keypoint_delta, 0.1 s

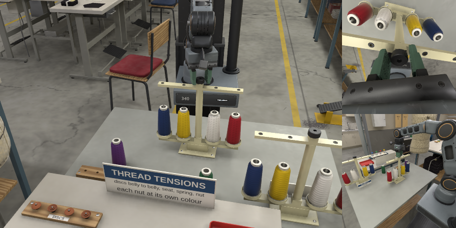R 90 479 979, 0 100 0, -99 0 -16, 38. Camera 1566, -1 53 85, 100 2 0

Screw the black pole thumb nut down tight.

R500500500503500514497500487
